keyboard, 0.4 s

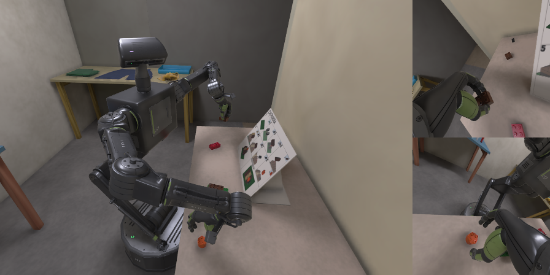R 1 624 400, -1 100 -1, -80 0 60, 62, tips 15 8 124, 23 86 125, 6 86 125, -10 40 66, -21 39 60. L 125 513 1074, 0 100 0, -61 -1 -80, 26, tips 15 -24 124, 24 -66 125, 6 -65 125, -10 -42 56, -22 -42 51. Base. Camera 680, 1 52 85, 100 -2 0

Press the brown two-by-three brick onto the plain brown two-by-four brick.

L> a13 r8 s90 e12 x15
